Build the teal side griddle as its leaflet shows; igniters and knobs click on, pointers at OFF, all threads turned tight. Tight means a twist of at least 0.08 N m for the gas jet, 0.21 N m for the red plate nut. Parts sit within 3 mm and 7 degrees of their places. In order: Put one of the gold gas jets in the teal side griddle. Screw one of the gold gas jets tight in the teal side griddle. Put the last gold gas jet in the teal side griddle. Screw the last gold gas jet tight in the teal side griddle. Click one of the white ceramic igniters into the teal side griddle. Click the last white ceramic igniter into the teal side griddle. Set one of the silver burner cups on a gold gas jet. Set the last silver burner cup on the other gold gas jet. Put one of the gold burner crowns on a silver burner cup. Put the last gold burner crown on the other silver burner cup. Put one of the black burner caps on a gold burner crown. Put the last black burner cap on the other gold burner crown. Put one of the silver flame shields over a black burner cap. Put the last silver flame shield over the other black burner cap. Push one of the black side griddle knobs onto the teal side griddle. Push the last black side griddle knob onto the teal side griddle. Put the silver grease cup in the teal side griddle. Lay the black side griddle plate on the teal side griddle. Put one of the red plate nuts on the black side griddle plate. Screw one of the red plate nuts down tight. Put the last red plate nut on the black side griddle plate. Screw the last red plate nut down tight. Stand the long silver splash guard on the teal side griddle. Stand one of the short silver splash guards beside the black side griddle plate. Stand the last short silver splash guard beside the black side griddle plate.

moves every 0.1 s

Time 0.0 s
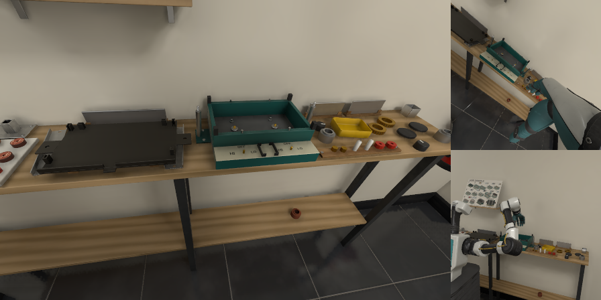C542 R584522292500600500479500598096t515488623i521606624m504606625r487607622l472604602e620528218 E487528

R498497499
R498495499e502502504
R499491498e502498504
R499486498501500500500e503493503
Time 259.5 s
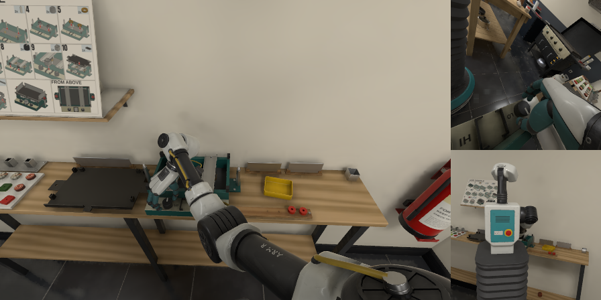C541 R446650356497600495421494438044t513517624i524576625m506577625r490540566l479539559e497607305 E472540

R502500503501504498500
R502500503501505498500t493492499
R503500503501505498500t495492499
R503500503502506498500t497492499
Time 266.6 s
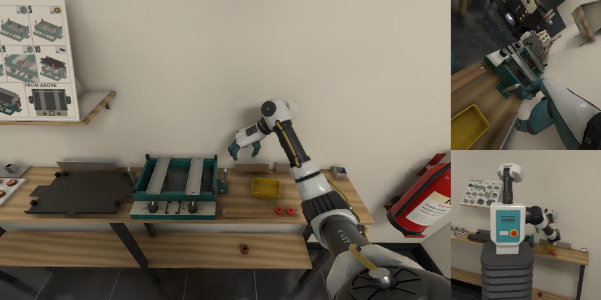C541 R517625390498598520401501488053t514513624i524581625m506581625r490540566l479539560e558605314 E472540

B490465482
B489462480
B488459479
B487457479
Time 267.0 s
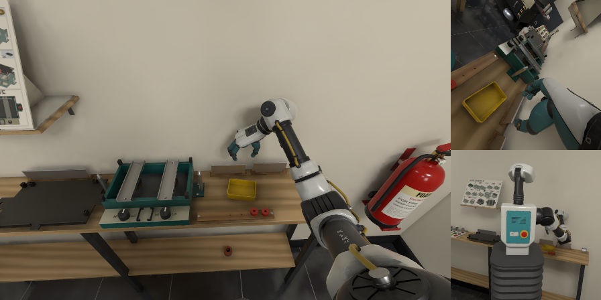C541 R516625389498598520401501488053t514513624i524581625m506581625r490540566l479539560e558605314 E472540

B487456478
B487456478
B487456478
B488457479
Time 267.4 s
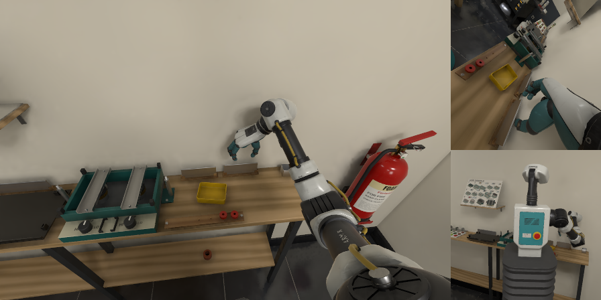C541 R516625389498598520401501488053t514513624i524581625m506581625r490540566l479539560e557605314 E472540

B488459479
B489461480
B490465483
B491469485
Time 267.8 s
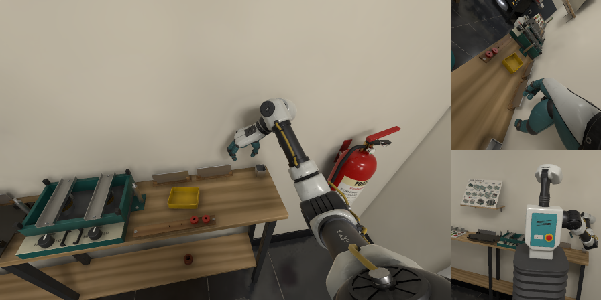C541 R515625389498598520401500488053t514513624i524581625m506581625r490540566l479539560e556605314 E472540

B492473486
B494478489
B496484492
B497489495
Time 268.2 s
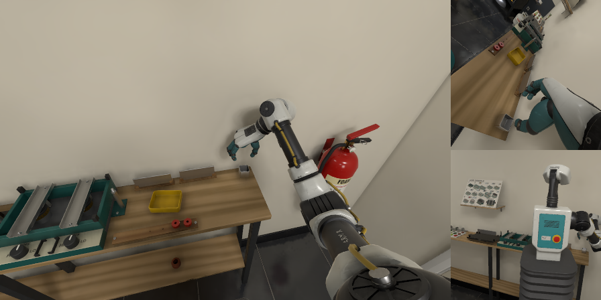C541 R515625389498598520401500488053t514513624i524581625m506581625r490540566l479539560e555605314 E472540

B498495497
hold
hold
hold
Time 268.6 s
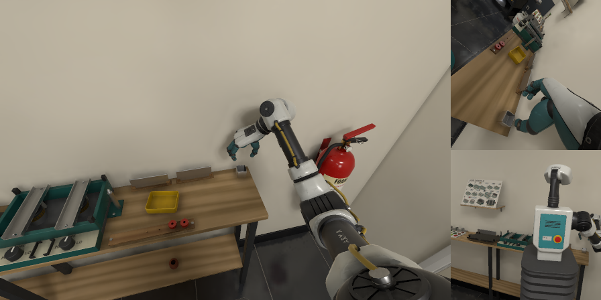C541 R515625389498598520401501488053t514513624i524581625m506581625r490540566l479539560e556605314 E472540

hold
hold
hold
hold
